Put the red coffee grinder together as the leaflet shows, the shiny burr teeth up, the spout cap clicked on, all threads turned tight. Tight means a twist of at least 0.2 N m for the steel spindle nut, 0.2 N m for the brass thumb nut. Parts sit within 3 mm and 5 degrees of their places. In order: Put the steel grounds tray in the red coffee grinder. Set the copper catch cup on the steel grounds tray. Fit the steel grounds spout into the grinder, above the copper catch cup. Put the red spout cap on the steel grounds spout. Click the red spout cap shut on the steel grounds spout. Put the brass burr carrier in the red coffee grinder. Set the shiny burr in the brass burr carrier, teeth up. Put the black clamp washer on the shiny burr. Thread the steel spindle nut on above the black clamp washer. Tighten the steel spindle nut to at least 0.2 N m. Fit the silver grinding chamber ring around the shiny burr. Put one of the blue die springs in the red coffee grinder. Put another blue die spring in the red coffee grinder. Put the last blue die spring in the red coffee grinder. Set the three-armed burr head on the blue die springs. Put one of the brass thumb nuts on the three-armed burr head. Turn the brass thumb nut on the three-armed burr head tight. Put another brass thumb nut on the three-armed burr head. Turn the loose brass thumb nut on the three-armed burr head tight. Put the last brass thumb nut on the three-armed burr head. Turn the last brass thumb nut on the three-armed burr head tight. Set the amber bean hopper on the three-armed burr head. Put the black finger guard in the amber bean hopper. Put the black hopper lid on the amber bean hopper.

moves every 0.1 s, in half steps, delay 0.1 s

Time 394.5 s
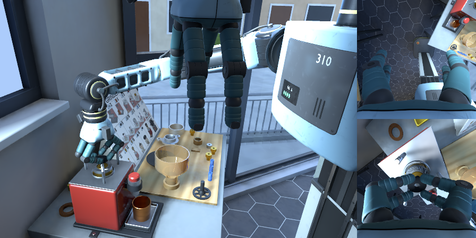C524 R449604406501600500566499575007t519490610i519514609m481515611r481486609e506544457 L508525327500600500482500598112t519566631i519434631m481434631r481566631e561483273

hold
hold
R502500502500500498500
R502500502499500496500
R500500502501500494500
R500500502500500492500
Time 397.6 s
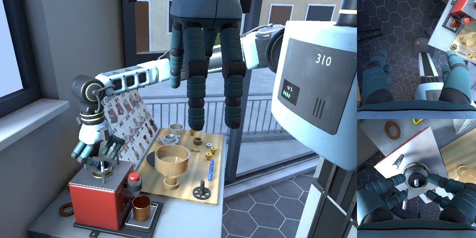C524 R449605407506600500566496575034t519475610i519525609m481526610r481475610e505545455 L508525327500600500482500598112t519566631i519434631m481434631r481566631e561483273

R504436499
R502448502
R502468502
hold
hold
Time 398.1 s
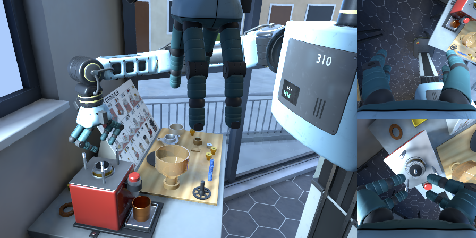C524 R449594407506600500566496575034t519475610i519525609m481526610r481475610e504540456 L508525327500600500482500598112t519566631i519434631m481434631r481566631e561483273

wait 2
Rt500498503i500502503m500502503r500498503
Rt500490512i500511512m500510512r500489512
Rt500477519i500525520m500525520r500475520
Rt500469517i500534518m500534518r500466518
Rt500471509i500529511m500529510r500471510
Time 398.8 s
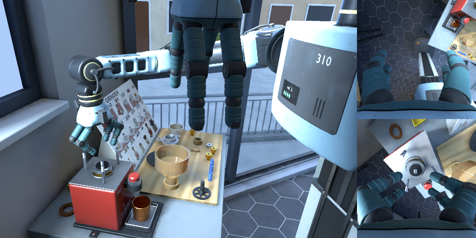C524 R449594407506600500566496575047t519468618i519531617m481531617r481469617e504540456 L508525327500600500482500598112t519566631i519434631m481434631r481566631e561483273

Rm500518502
Ri500508500r500492500
hold
hold
R527490523500498500500t500512500i500489500m500488500r500512500
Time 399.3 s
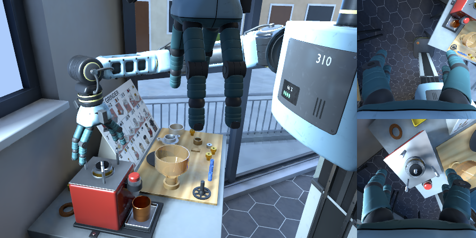C524 R449594407506600500566496575112t519434631i519565631m481565631r481434631e504540456 L508525327500600500482500598112t519566631i519434631m481434631r481566631e561483273

R552480549500496500500
R578478576498492498500t500510500i500489500m500488500r500511500
R593482592495486497500t500510499i500490499m500489499r500510499
R601492600495482493500t500511500i500490500m500489500r500511500
R604502602495480493500t500511500i500489500m500488500r500511500
